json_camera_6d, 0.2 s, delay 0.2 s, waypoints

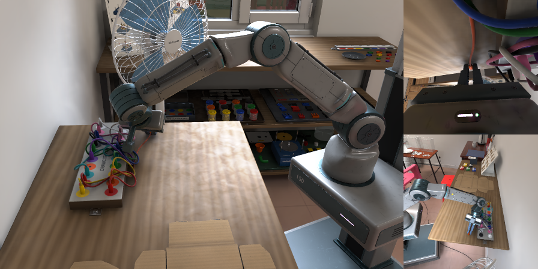R -146 -12 1072, 10 27 96, -99 -10 13, 9. Camera 545, 2 -87 -50
{"arm": {"position": [-0.146, -0.012, 1.072], "rotation": [-0.134, 0.956, -0.260, -0.986, -0.103, 0.131], "gripper": 0.009}}

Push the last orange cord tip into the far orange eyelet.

{"arm": {"position": [-0.147, -0.020, 1.064], "rotation": [-0.133, 0.958, -0.254, -0.986, -0.104, 0.127], "gripper": 0.000}}
